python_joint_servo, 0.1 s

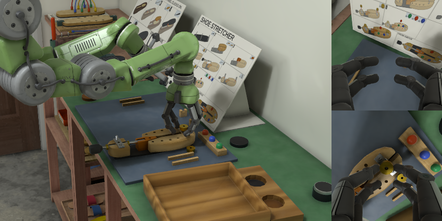R joints -15 10 56 32 138 122 -161, 571 -67 69, 0 0 -100, 69 -73 0, 24, tips 18 -20 146, 18 20 146, -18 20 146, -18 -19 147. L joints -14 -18 61 68 128 92 -81, 608 167 138, 61 26 -75, 40 -92 0, 28, tips 18 22 130, 18 -21 130, -18 -22 131, -18 22 131. Torso joints 744. Base. Camera -99 -1367 816, 39 82 -43, 91 -42 2
right.servo_j([-0.260, 0.179, 0.983, 0.562, 2.410, 2.131, -2.803])
right.gripper.move(0.024)
right.move_thumb(0.018, -0.020, 0.146)
right.move_index(0.018, 0.020, 0.146)
right.move_middle(-0.018, 0.020, 0.146)
right.move_ring(-0.018, -0.019, 0.147)
left.servo_j([-0.252, -0.322, 1.068, 1.191, 2.233, 1.608, -1.419])
left.gripper.move(0.028)
left.move_thumb(0.018, 0.022, 0.130)
left.move_index(0.018, -0.021, 0.130)
left.move_middle(-0.018, -0.022, 0.131)
left.move_ring(-0.018, 0.022, 0.131)
torso.move(0.744)
base.move(0.000, 0.000, 0.000)

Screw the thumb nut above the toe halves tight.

right.servo_j([-0.274, 0.182, 0.936, 0.628, 2.387, 2.168, -2.414])
right.gripper.move(0.009)
right.move_thumb(0.018, -0.018, 0.146)
right.move_index(0.018, 0.016, 0.145)
right.move_middle(-0.018, 0.016, 0.145)
right.move_ring(-0.018, -0.013, 0.145)
left.move_index(0.018, -0.022, 0.130)
